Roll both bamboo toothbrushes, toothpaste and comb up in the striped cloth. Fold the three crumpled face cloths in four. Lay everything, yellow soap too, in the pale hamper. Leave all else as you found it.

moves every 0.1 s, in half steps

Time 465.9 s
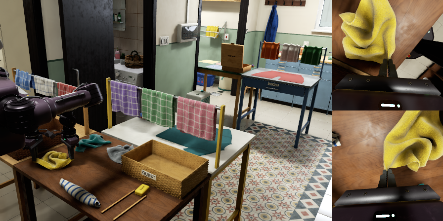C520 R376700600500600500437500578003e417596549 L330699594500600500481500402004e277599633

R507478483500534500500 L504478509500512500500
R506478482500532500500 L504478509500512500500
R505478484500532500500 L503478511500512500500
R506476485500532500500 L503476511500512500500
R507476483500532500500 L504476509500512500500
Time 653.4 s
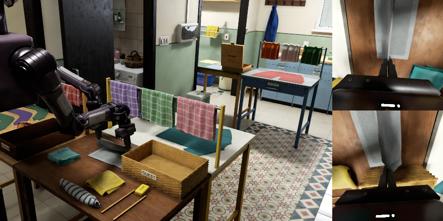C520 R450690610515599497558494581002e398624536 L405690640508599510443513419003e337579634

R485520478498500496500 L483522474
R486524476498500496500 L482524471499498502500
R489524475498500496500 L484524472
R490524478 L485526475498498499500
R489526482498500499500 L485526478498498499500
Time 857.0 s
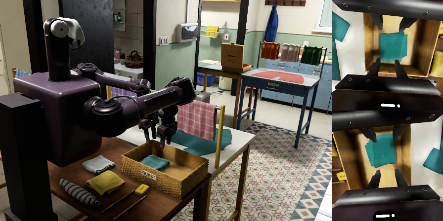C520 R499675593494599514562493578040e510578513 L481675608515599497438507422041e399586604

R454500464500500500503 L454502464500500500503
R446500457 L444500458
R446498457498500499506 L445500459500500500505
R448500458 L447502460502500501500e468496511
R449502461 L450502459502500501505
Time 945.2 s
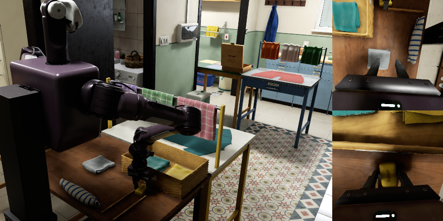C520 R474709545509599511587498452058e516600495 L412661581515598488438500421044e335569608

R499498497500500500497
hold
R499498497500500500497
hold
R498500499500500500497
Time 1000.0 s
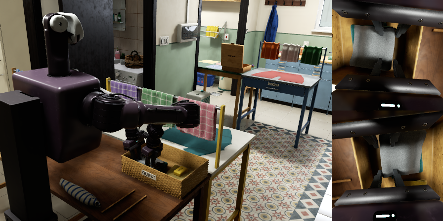C520 R480697578489598517562494578030e516598504 L464696590518598494438507422031e386597609

R498472499498500499500 L498472499497500501500
R500468500497500501500 L499468497
R498470499 L500468500
R500470500 L500470500499500502500
R503468499 L500470500
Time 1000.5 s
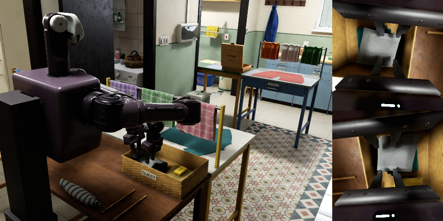C520 R480690578489598516562495578030e516594504 L465689591518598493438505421031e385593610

R504466505 L505466503
R508466509 L508466509
R509466512499500502500 L509466512
R509466512 L509466512e513478498
R508464514 L511464513
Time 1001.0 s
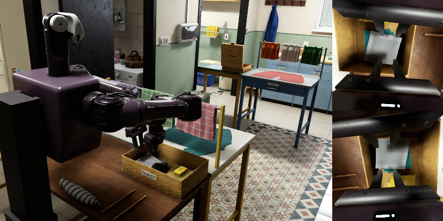C520 R483680581488598515562496578030e517590504 L467679594517598492438505422031e385588610

R509468512 L509468512
R504482505 L503480506
R500492500
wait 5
L497500498
R497500498
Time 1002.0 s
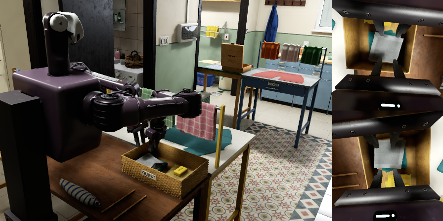C520 R484675583488598515562496578030e516588505 L468675595517598493438505421031e386586610

hold
hold
hold
R499494497e498490508 L498494499
R499480497e497478505 L498480499e503482499
R498464499e497468505 L499464497e505466499
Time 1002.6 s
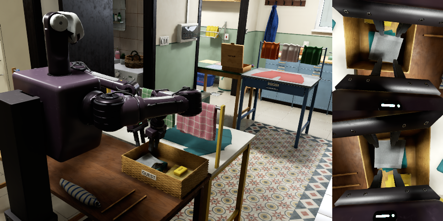C520 R484674583488598515562496578030e516585505 L468674596517598492438505421031e386584610

R498452499e498458503 L498452496e504458498
R499448497e498456503 L498450496e504456498
R499452497e498456503 L498452499e505458499
R498462499e497462505 L498462499e505462496
R498478499e496474507 L498478499e508472498
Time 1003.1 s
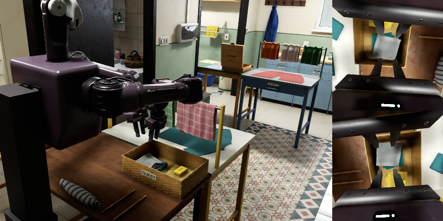C520 R484661583488598515562496578030e516573505 L468661595517598493438505421031e386572610

Le507490500
Re498502503 Le505504499
hold
hold
hold
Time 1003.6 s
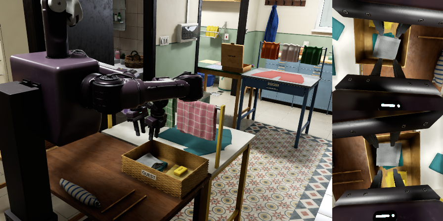C520 R484660583488598515562496578030e516572505 L468660596517598493438505422031e386571610

B496500500
B485500500
B470500500
B456500501
B447500501
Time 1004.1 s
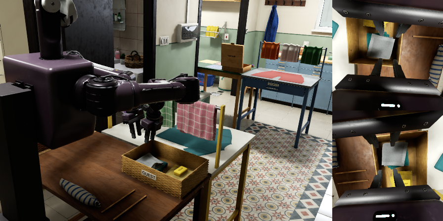C520 R479661577487598515562496578030e509572496 L463661590517598492438504421031e378571601

B445500501
B449500500
B458500500
B471500500
B486500501
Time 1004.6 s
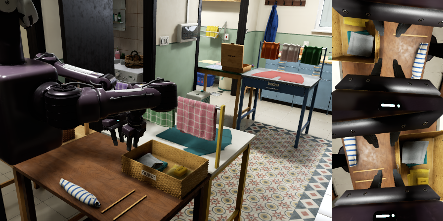C520 R460660553488598516562495578030e493572477 L444660566517598493438505421031e363571580

hold
hold
hold
hold
hold
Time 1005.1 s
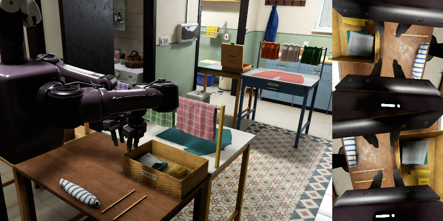C520 R461661554488598515562496578030e493572476 L445661567517598492439504421031e362571580

hold
hold
hold
hold
R484506484498500499509 L474506494501500503509
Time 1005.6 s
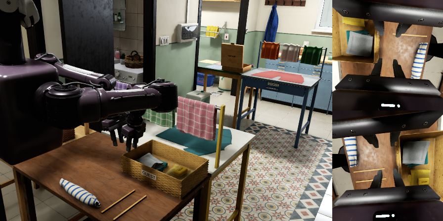C520 R460660554488598515562496578030e493572476 L444660566517598493439505421031e362571580

R469512466498500496517 L445512487502500504517
R465514461496500495500 L435514485502500504500
R465514461495500497522 L435516485501500505524
R466516464495500497500 L438518487503500506500
R467518465494500494507 L440518488503500506515
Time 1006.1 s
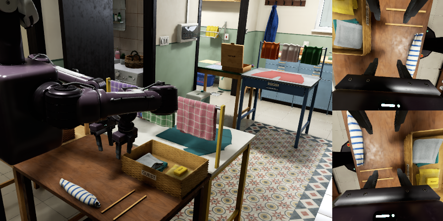C520 R451665544491599511562497578055e493574475 L428665563513599495438504421055e351573582

R468518463 L438516487501500505500
R468516463495500497508 L438516487501500505507
R467516462495500497500 L439516485503500506500e473498503
R466518464495500497500e493504512 L439518485503502506503
R467526465495500497500 L444524486
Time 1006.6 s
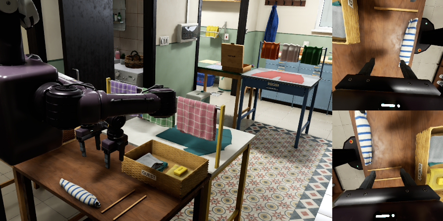C520 R443669536494600507562498578070e492577477 L413669560508600497438502422073e342573583

R470532469498502496504 L448532486501500503500
R468536467497500498500 L450538487502500504500
R470536469497500498500 L450538487502500504504
R471538467497500498500 L451536485502500504500
R470536469498500496504 L451536485501500505500
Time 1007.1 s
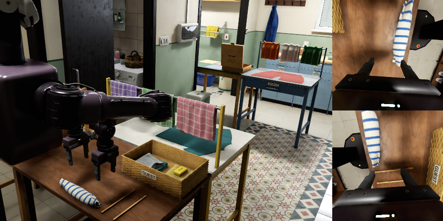C520 R434680526497600503562499578074e488583480 L397680556504600499438501422077e333578583

R470536469498500496500 L450536487
R468536467497500498500 L450536487501500503503
R470536469497500498500 L451536485502500504500
R473534471 L455534486502500504500
R483520481498500499500 L471520490
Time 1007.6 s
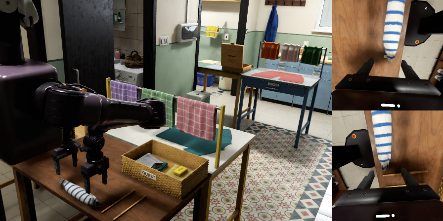C520 R426690518500600500562500578078e484591484 L383690553500600500438500422080e326583581

R495506493500500500503
hold
hold
hold
R499498497500500500503
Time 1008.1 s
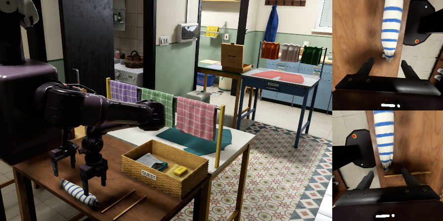C520 R425691518500600500562500578081e484592484 L383691553500600500438500422080e326583581

hold
hold
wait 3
R502500497 L502500497
hold
hold
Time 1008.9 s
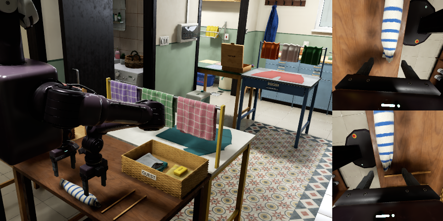C520 R425691518500600500562500578081e484592484 L383691553500600500438500422080e326583581

hold
R499500497500500500496 L499500497
R499506497 L499504497
R500510496 L499510497
R500510496 L499510497
R499510497 L500510496
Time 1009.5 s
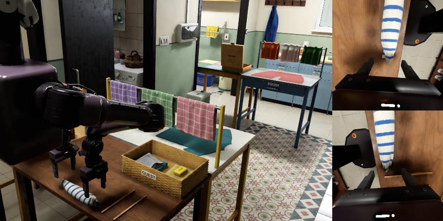C520 R425693517500600500562500578077e483593483 L383693553500600500438500422080e326584581

R499510497 L500510496
R499510497 L500510496
R499510497 L499508497
R500510496 L499508497e511498502
R500510496500500500497 L500510496e511500502
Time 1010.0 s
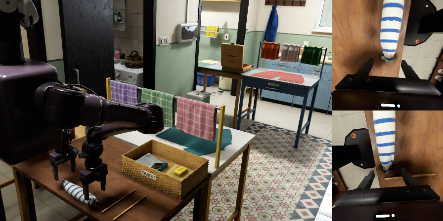C520 R425696517500600500562500578077e483595483 L382696552500600500438500422080e327585581

R499510497 L502510497
R499510497 L499510497
R499510497 L499508497
R499510497 L500510496
R500510496 L500510496
